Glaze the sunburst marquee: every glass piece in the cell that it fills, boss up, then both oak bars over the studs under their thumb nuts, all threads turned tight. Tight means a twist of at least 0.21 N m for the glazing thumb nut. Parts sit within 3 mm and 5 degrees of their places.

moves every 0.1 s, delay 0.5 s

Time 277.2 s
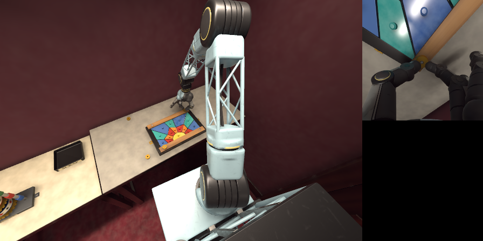C552 R507697438499600501419499559008t500484673i530602673m500516676r470599675e527536368 E476552

R495504498500552501500
R495504499500552501500
R495504500500552500500i500497501
R495504501500552500500
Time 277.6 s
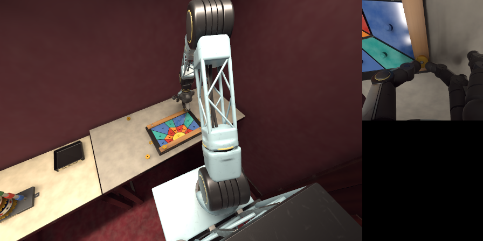C552 R508697437500600500486500599008t500484673i530600674m500516676r470595676e515536365 E476552

R495504502500552500500
R495504502501552500500
R495504503501551500500
R497504504501551500500
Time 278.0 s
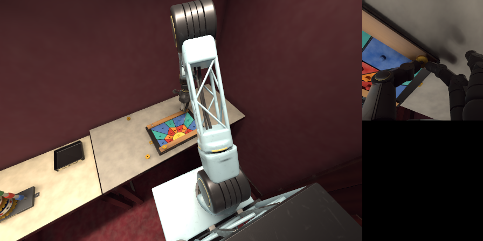C552 R508697436500600500561500579008t500484673i530597675m500516676r470595676e504537364 E476552

R498504505500550500500
R498504505500550500500
R499504505501550500500
R500504505501549500500
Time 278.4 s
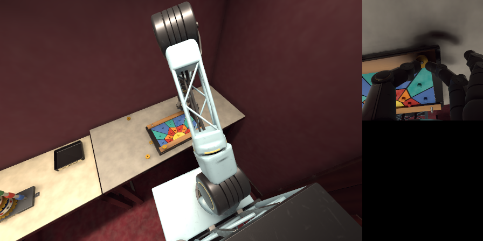C552 R508697436500600500599500512008t500484673i530595676m500516676r470595676e493540362 E476552

R501504505501548500500
R502504505500547499500
R502504504500546499500
R503504504501537500500
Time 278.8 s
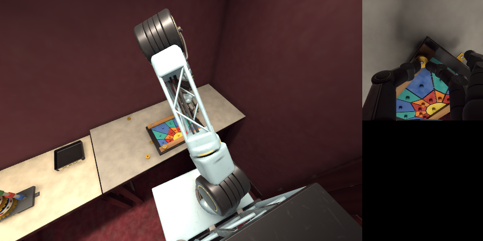C552 R507697435500600499579500439008t500485673i530595676m500516676r470595676e482545360 E476552

R503504503501519500500
hold
hold
R503502502m500472486
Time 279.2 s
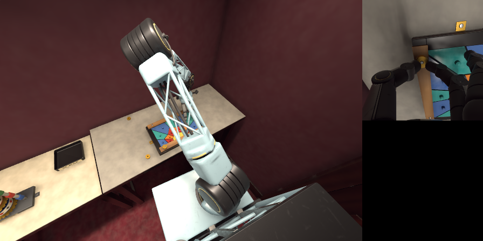C552 R507697436500600499519499402008t500485673i530595676m500516676r470595676e472550358 E476552

R503500502t500508496i500507497m500480490r500506497
Rt500496501i500517491m500496498r500516492
R503499502500496499500t500486503i500527483m500510502r500522487
R502498501501480499500t500484503i500522485m500512502r500518489
